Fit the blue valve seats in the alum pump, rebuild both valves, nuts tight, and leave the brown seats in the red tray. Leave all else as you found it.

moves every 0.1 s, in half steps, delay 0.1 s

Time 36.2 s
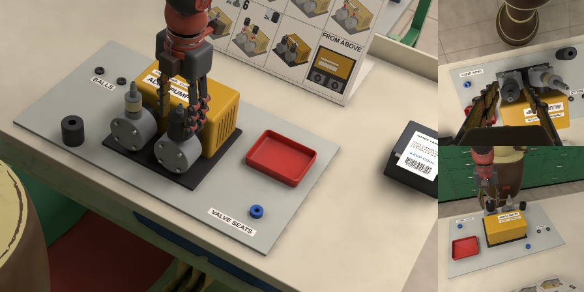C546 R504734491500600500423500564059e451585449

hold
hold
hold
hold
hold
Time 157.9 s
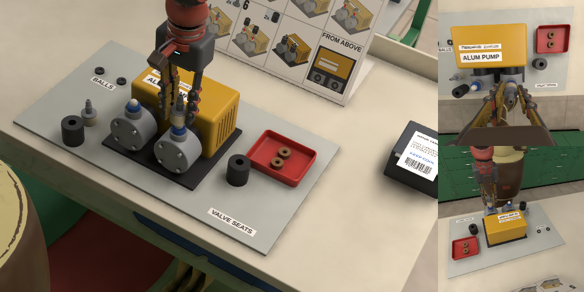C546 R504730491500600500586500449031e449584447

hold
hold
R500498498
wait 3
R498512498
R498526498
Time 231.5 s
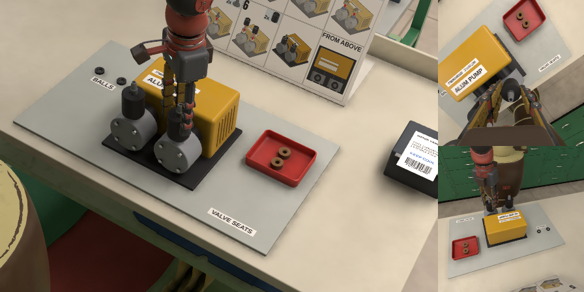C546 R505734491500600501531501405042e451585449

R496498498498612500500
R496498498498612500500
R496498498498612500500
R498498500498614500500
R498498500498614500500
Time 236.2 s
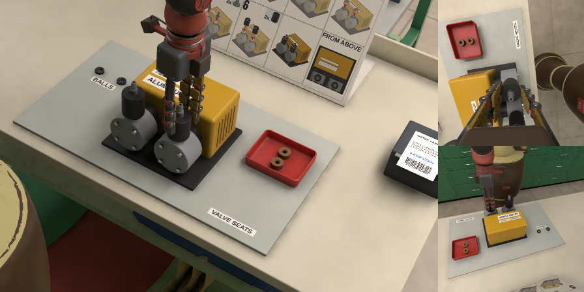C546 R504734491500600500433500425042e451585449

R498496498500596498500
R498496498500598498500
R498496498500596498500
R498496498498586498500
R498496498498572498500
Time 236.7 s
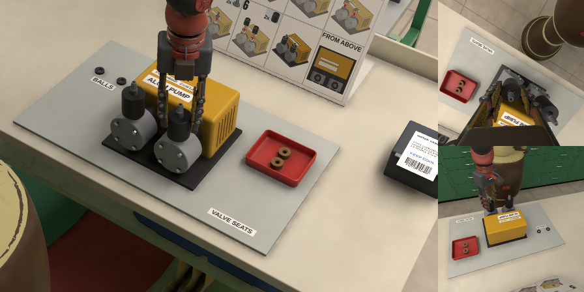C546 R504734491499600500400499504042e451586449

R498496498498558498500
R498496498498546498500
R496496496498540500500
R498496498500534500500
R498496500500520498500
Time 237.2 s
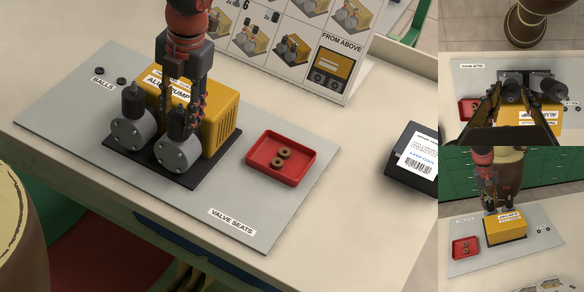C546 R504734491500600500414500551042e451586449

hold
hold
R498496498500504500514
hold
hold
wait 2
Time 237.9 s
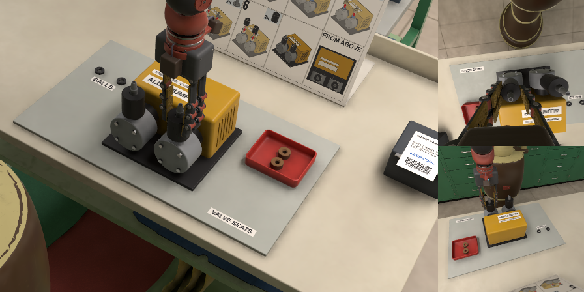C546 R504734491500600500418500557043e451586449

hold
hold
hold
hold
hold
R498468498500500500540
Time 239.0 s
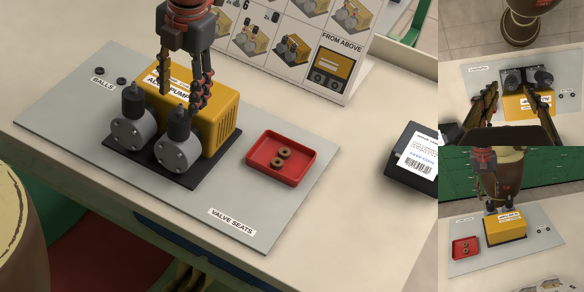C546 R504717491500600500419500559066e442578442

R500430500498500502540
R500454500498500502540
R500474500500500500540
R500484498500500500532
hold
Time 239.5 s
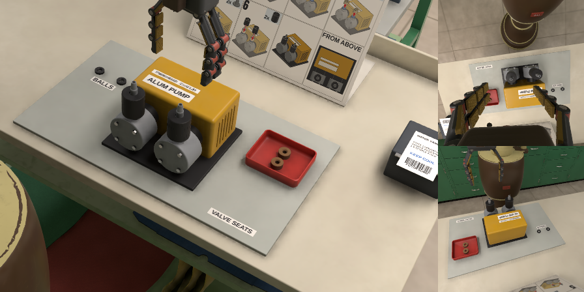C546 R505700491500600500419500559113e435573437

R498496498
hold
hold
hold
hold
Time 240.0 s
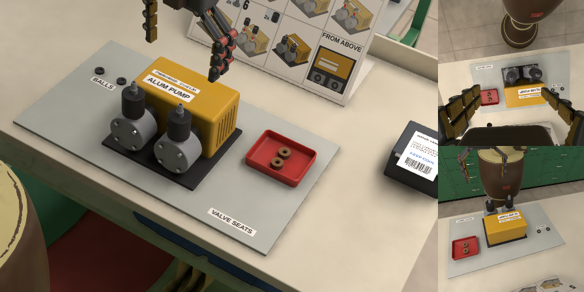C546 R504699491500600500419500559132e435573437

hold
hold
hold
hold
hold
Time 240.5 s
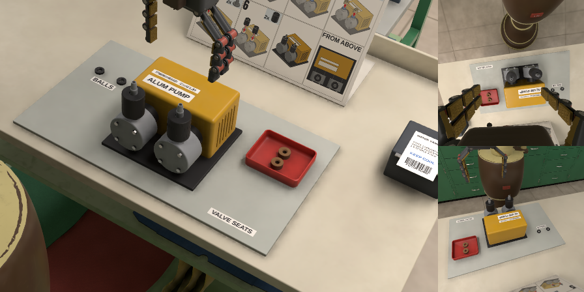C546 R504699491500600500419500559132e435573437

done
